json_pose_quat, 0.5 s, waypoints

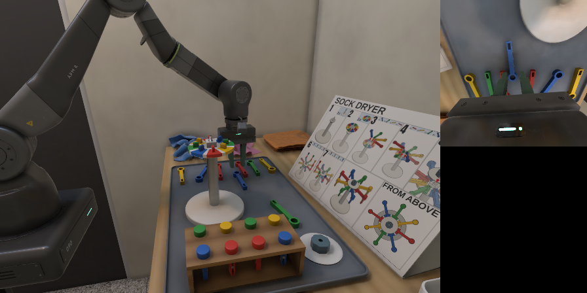R 612 142 69, 1 0 -100, -100 -5 -1, 25. Base. Camera 461 -539 396, 13 92 -36, 99 -16 -4
{"arm": {"position": [0.612, 0.142, 0.069], "rotation": [0.002, -0.726, 0.687, -0.003], "gripper": 0.025}, "base": [0.000, 0.000, 0.000]}

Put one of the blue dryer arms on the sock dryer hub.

{"arm": {"position": [0.620, 0.113, 0.067], "rotation": [0.001, -0.726, 0.688, -0.002]}}
